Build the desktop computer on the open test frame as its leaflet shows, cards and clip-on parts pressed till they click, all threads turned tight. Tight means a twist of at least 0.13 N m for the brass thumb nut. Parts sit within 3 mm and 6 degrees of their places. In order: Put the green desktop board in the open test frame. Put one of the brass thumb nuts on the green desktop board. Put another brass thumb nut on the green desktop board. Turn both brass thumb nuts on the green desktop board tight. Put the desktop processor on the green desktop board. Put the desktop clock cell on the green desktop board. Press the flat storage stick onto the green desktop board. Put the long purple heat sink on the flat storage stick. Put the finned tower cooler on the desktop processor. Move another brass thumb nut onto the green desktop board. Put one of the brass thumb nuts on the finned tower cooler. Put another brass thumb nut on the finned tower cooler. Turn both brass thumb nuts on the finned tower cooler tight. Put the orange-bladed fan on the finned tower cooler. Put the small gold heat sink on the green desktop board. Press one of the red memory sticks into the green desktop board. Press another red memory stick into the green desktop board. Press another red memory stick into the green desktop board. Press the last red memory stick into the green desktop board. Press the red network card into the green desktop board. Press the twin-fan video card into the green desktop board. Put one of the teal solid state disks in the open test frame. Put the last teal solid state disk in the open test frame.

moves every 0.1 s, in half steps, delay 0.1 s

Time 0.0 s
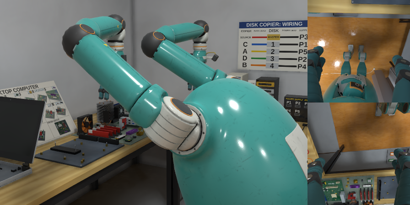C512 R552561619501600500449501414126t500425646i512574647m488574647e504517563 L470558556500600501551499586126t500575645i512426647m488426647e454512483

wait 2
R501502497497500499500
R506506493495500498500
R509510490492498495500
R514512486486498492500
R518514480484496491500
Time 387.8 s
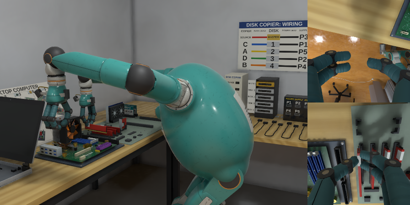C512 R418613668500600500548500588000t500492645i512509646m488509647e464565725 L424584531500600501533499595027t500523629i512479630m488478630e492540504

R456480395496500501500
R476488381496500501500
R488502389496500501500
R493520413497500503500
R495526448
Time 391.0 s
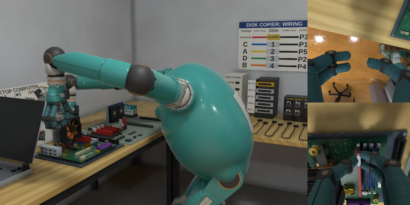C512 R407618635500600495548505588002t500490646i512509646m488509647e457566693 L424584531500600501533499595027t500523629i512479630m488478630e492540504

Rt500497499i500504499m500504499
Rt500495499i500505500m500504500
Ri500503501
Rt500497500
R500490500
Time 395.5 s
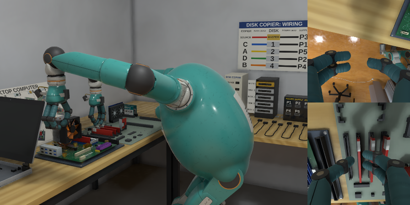C512 R430616673501600500548499588014t500483645i512515647m488514647e470566735 L424584530500600501533499595027t500523629i512479630m488478630e492540504

R486538508
R496526501
hold
hold
hold
Rt500505500i500495500m500495500
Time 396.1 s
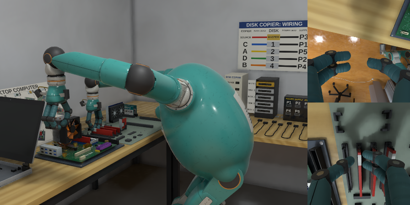C512 R427622675501600501548499588014t500483645i512515647m488514647e470569735 L423584530500600501533499595027t500523629i512479630m488478630e492540504

hold
Rt500505500i500494500m500495500
Rt500505500i500494500m500494500
Rt500505500i500499500m500499500
R500500500t500503499i500496499m500497499
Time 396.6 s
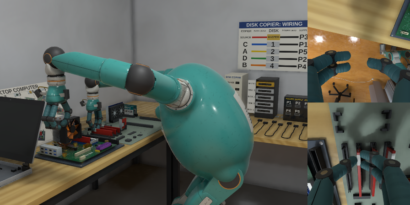C512 R427622675501600501548499588004t500489646i512510648m488509647e470569735 L423584530500600501533499595027t500523629i512479630m488478630e492540504

Rt500509495i500491496m500491496
Rt500516491i500485493m500486493
R500496500t500518490i500484492m500484492
R499486498
R499474498i500484493m500485493
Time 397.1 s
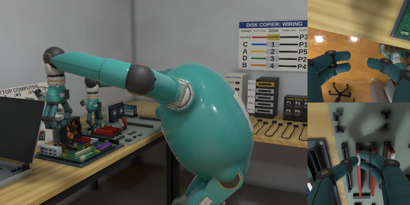C512 R427622675501600501548499588000t500491645i512509647m488508646e470569735 L423584530500600501533499595027t500523629i512479630m488478630e492540504

R497466499
R489464483
R478464453
R465468424
R453474404499500498500
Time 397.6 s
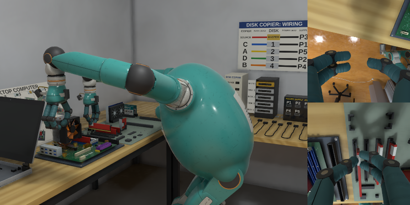C512 R423613668501600500548499588000t500491645i512508647m488508646e467565730 L423584531500600501533499595027t500523629i512479630m488478630e492540504

R447480394
R446484392498500501500
R453498404
R465516425
R479522455498500501500
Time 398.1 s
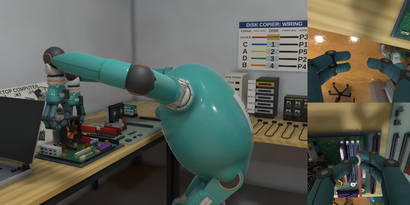C512 R410609642502600500548499588000t500491645i512508647m488508646e458561700 L423584530500600501533499595027t500523629i512479630m488478630e492540504

R489512483
R497504497
hold
hold
hold
R498502501502502499500
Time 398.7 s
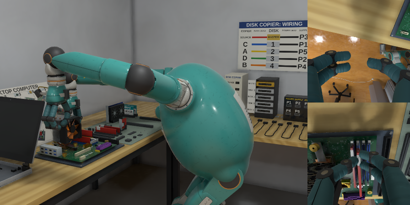C512 R409612638502600499547500588000t500491645i512508647m488508646e457561693 L423584530500600501533499595027t500523629i512479630m488478630e492540504

hold
R500504500
R500506500
R500510500
R500510500
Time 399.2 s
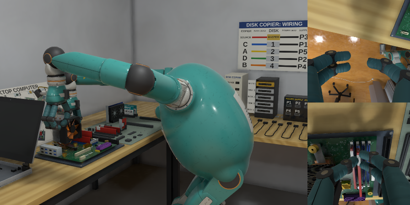C512 R408613638502600500548499588000t500491645i512508647m488508646e457562693 L423584530500600501533499595027t500523629i512479630m488478630e492540504

R502512499
R502512499
R500512500
R500510500
R500510500
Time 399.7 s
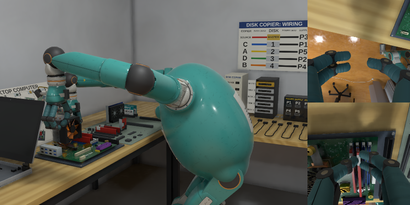C512 R408616638502600500548499588000t500491645i512508647m488508646e457563693 L423584530500600501533499595027t500523629i512479630m488478630e492540504

R500510500
R500500500
hold
hold
hold
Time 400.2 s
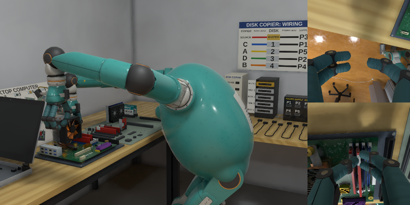C512 R408616638502600500548499588000t500491644i512509647m488509647e457564693 L423584530500600501533499595027t500523629i512479630m488478630e492540504

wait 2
Rt500515493
Rt500507497i500492497m500493497
Rt500499500i500501500m500501500
Rt500498500i500502500m500502500
Rt500497500i500503500m500502500
Rt500496500i500503499m500503499
Rt500495501i500503500m500503500
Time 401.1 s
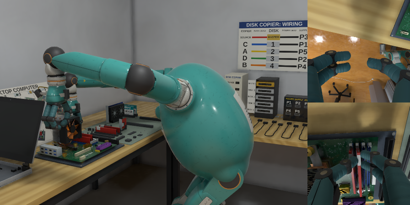C512 R408616638502600500548499588004t500490644i512511647m488511647e457564693 L423584530500600501533499595027t500523629i512479630m488478630e492540504

Rt500494501
Rt500494501
R499494498t500494501i500501500m500501500
R499486498t500493502
R504486505494500507500
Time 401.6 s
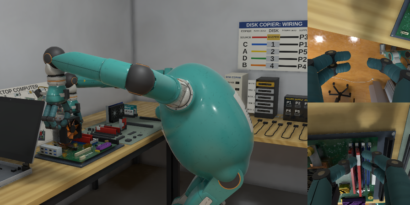C512 R409616638502600500548499588009t500488643i512514647m488514647e457564693 L423584531500600501533499595027t500523629i512479630m488478630e492540504

R513494518485500512500t500500501i500501500m500501500
R525500516482500513500
R535502497483500511500
R544502481488500507500
R547504476
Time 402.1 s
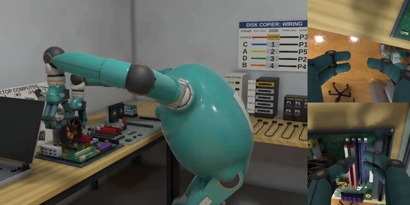C512 R413614639493599488548514587014t500484645i512515647m488515647e459566707 L423584531500600501533499595027t500523629i512479630m488478630e492540504

R535508480
R515516490
R503520497
R500520500
R501522502t500499501
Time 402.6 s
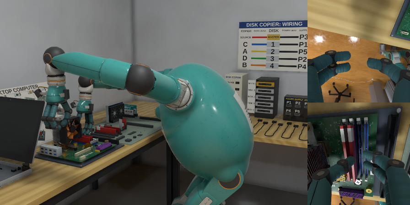C512 R420617635491599486547517586013t500485645i512515647m488515647e459568709 L423584530500600501533499595027t500523629i512479630m488478630e492540504

R500526504
R500528504t500497502
hold
R501516504t500496503
R501502504
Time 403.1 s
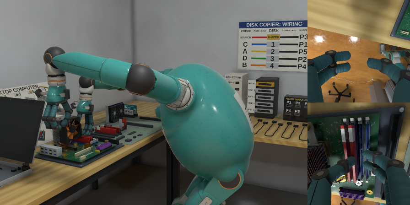C512 R420617635490598484547519586012t500486644i512515647m488515647e459569710 L424584530500600501533499595027t500523629i512479630m488478630e492540504

R501490504t500496503
R501482502
R498482501
R499490498t500501499
Rt500502499
